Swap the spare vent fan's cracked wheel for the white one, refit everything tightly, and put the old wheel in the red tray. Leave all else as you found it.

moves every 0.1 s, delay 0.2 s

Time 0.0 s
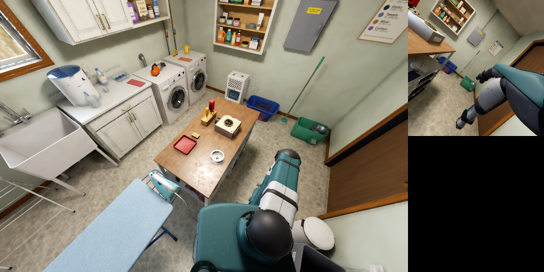C551 R584731319525588540555453569096t515488623i521606624m504606625e595634327

hold
B500500498
B500500492
B500500483
B500500474
B500500467
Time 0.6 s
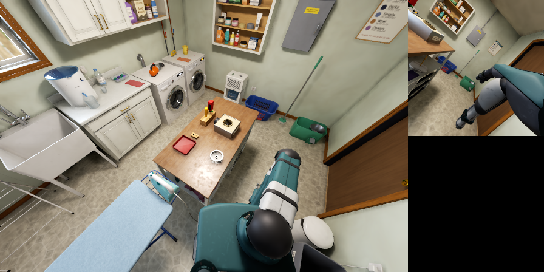C551 R584731319525588540555453569096t515488623i521606624m504606625e595634327

B500500460
B500500453
R501500500 B500500446
B500500440
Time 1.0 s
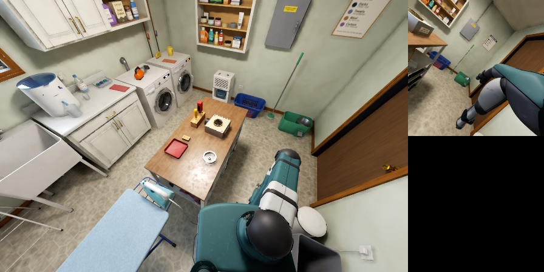C551 R584731319525588540555453569096t515488623i521606624m504606625e595634327

B500500434
B500500429
B500500426
B500500423
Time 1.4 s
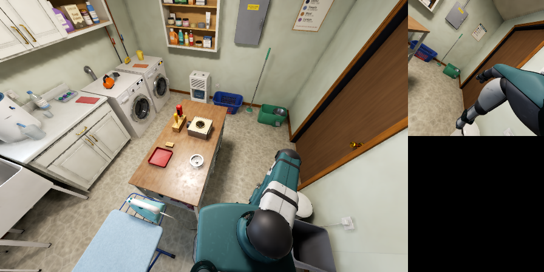C551 R585731319525588540555453569096t515488623i521606624m504606625e595634327

R500500499 B500500421
B500500420
B500500418
B500500418
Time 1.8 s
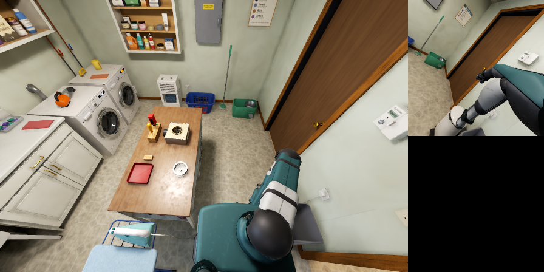C551 R584731319525588540555453569096t515488623i521606624m504606625e595634327

B500500419
B500500421
B500500424
B500500428
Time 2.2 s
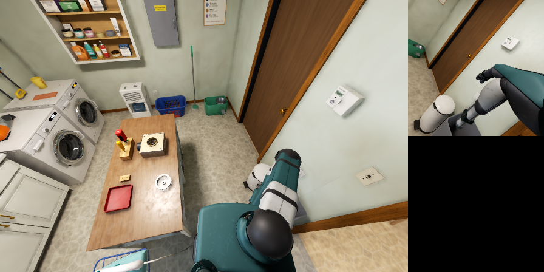C551 R584731319525588540555453569096t515488623i521606624m504606625e595634327

B500500432
B500500437
B500500442
B500500449
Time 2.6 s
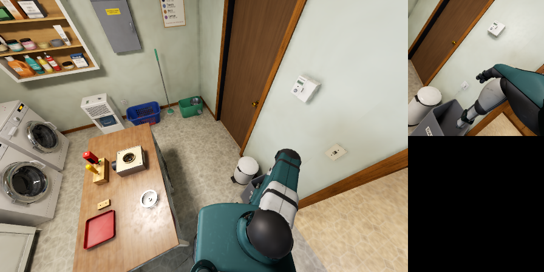C551 R584731319525588540555453569096t515488623i521606624m504606625e595634327

B500500456
B500500463
B500500470
B500500478
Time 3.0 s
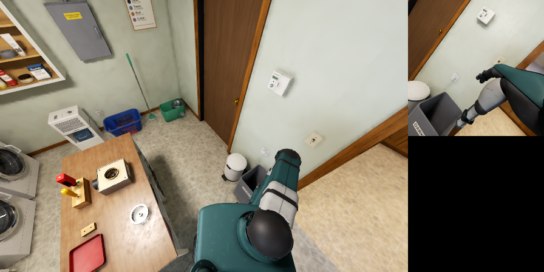C551 R584731319525588540555453569096t515488623i521606624m504606625e595634327

B500500487
R499500500
B503500504
B507500512
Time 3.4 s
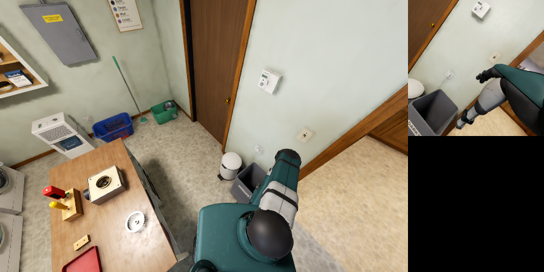C551 R584731319525588540555453569096t515488623i521606624m504606625e595634327

B513500521
B518500529
R500500501 B523501536
B528501544
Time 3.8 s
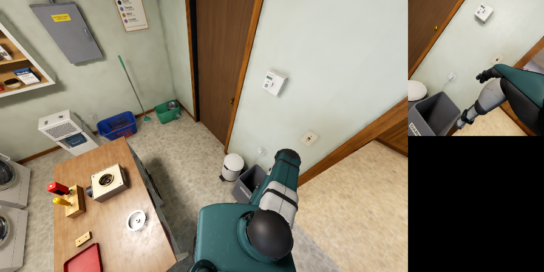C551 R584731319525588540555453569096t515488623i521606624m504606625e595635327

B533501549
B537502556
B540502563
R499500501 B543503566
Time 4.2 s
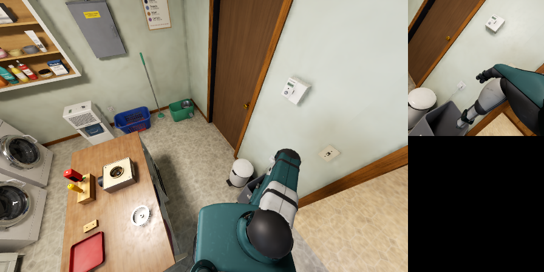C551 R584731319525588540555453569096t515488623i521606624m504606625e595634327

B547503571
B550503574
B551504578
B552504581
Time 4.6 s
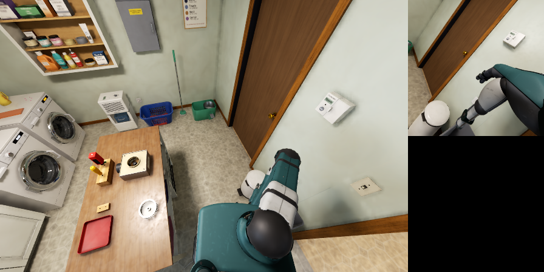C551 R584731319524588541555453569096t515488623i521606624m504606625e595634327

B553504581
B553504580
B553504581
B552504579
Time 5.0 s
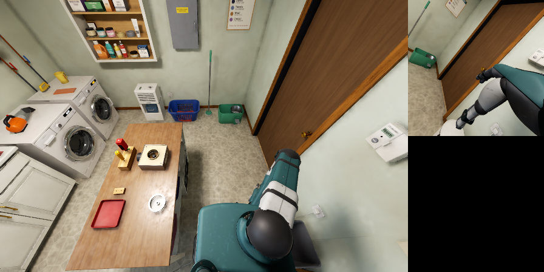C551 R584731319525588540555453569096t515488623i521606624m504606625e595634327

B552504578
B550504574
B547504570
B543503565
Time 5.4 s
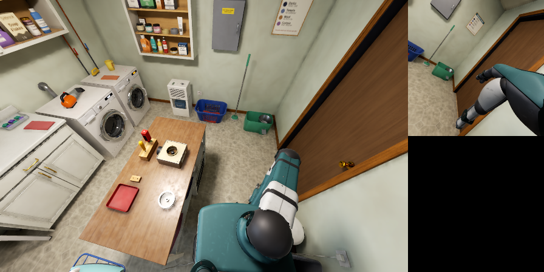C551 R584731319525588540555453569096t515488623i521606624m504606625e595634327

B540503560
B537503556
B533502549
B528502540
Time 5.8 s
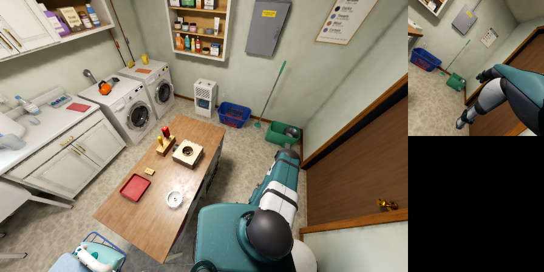C551 R584731319525588540555453569096t515488623i521606624m504606625e595634327

B523502535
B518501527
B513501519
B508501512
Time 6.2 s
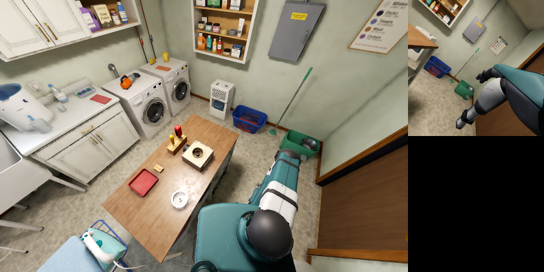C551 R584731319525588540555453569096t515488623i521606624m504606625e595634327

R501500499
hold
hold
hold
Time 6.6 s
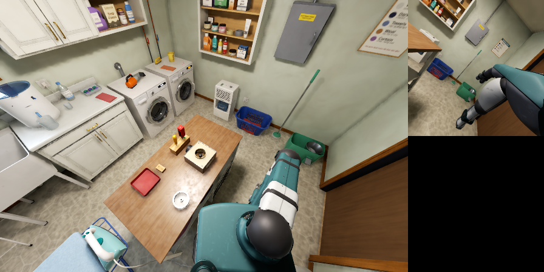C551 R584731319525588540555453569096t515488623i521606624m504606625e595634327

hold
hold
hold
R500499502500499499500t500501500i500499500m500499500 B500500500
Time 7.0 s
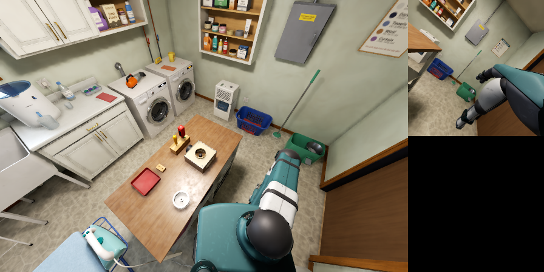C551 R584731319525588540555453569096t515488623i521606624m504606625e595634327

R498496512499495497500t500512501i500488501m500488500
R495491524497489494500t500511501i500486501
R492486536496485490500t500514501i500487501m500488500
R489483545496482488500t500513500i500488500m500488500
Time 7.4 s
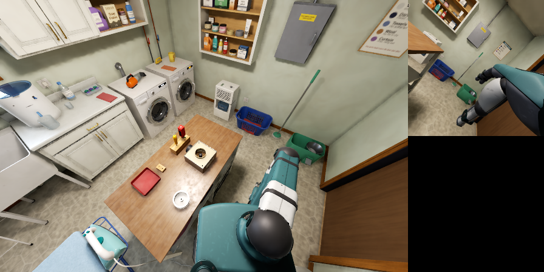C551 R584729323525588541549452573089t515495624i521598625m504600625e593633328

R487482549496482488500t500506500i500496500m500489500
R485481550497482487500t500505500i500497500m500495500
R484481549497483487500t500501500m500501500
R483481548498484487500t500511500i500493500m500498500
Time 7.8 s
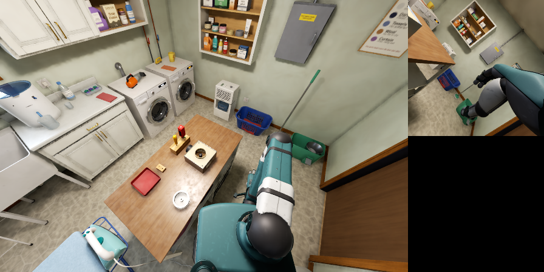C551 R579721345531585543515451586063t515507624i521586626m504585625e578613338

R481481548499485487500t500502500i500498500
R480481548499486487500t501513499i500493499m500494499
R478481546499486487500t500497500i500501500m500499500
R476481545500487487500i500502500
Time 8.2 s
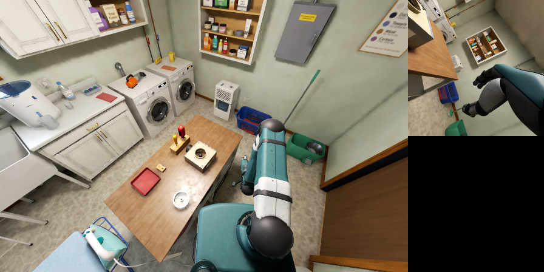C551 R571713367537579549485453587053t515514624i521581626m504583625e565598341

R474481544501487488500
R472482543501488488500
R469482541501488488500
R467483539501488488500
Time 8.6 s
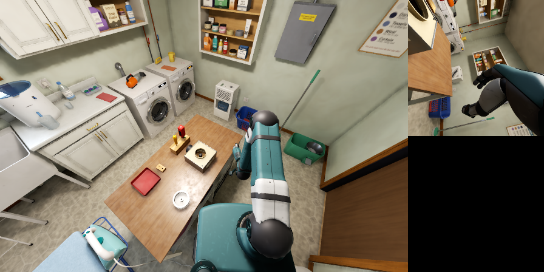C551 R561704387542571557459458581057t515511625i521583626m504583625e554588340

R464483537502488489500
R461483534502488489500
R458484532502488489500
R457484529503488490500
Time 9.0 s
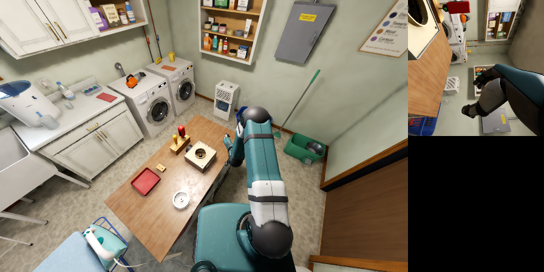C551 R546696403542561567438466571057t515511625i521583626m504583625e544583338

R456484528503489490500
R455484526503489490500
R454485524504489490500
R452485523504489490500
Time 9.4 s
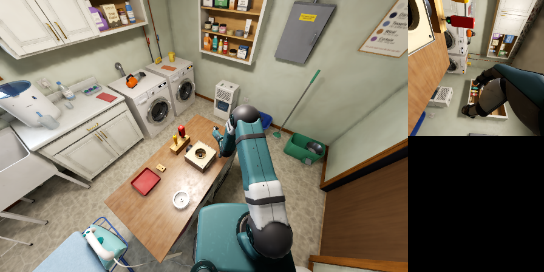C551 R527689416539552576422474558057t515511625i521583626m504583625e535581336

R452485522504490490500
R452484521504490491500
R452485520504490491500
R452485520505491491500
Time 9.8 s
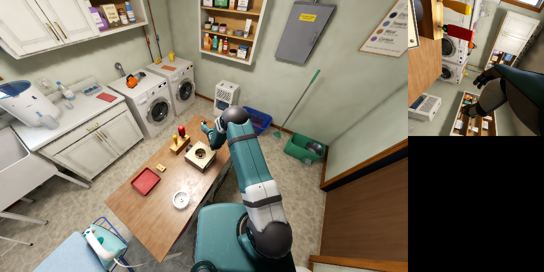C551 R506682427534541585411484543057t515511625i521583626m504583625e526582335

R451485519505491491500
R450485518505491491500
R450485517505492492500
R451485517505492492500
